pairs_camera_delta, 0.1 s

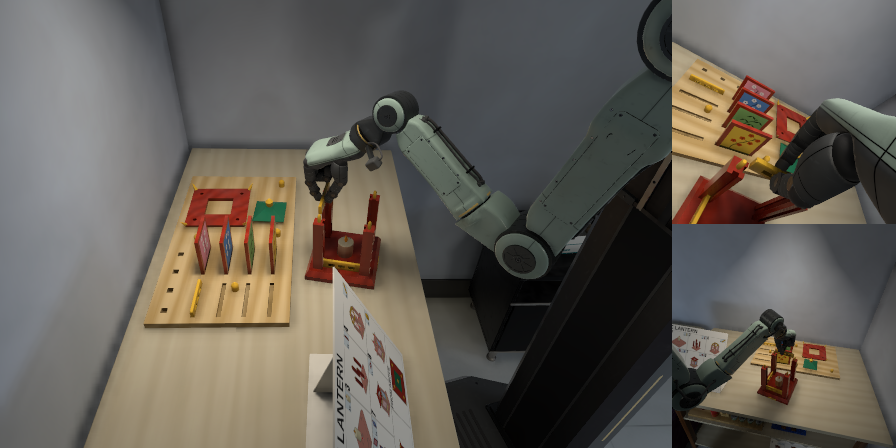R -27 -65 1043, -7 71 70, -95 -25 16, 0, tips 19 45 148, 22 68 150, 8 53 78, -14 50 69. Base. Camera 846, 3 -75 -66

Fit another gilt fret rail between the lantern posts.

position x=+0 y=+7 z=+5 rotation rx=-0.1 ry=-0.2 rz=+0.2 thumb thumb_x=+1 thumb_y=+7 thumb_z=-2 index index_x=+1 index_y=-7 index_z=-2 middle middle_x=+0 middle_y=-1 middle_z=+1 ring ring_x=+0 ring_y=+0 ring_z=+1 | base forward=+0 left=+0 turn_left=+0.0
